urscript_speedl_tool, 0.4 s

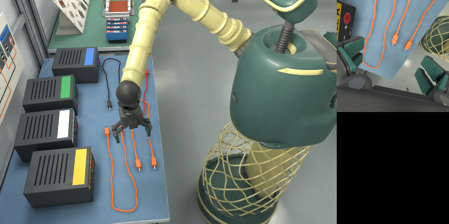R -124 911 742, 0 100 -1, 96 0 29, 112. Camera 1978, 2 72 69, 100 -2 0

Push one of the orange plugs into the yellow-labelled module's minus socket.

speedl(in_tool([-0.001, -0.001, 0.138, 0.00, 0.00, 0.00]), a=5)
rq_move(137)
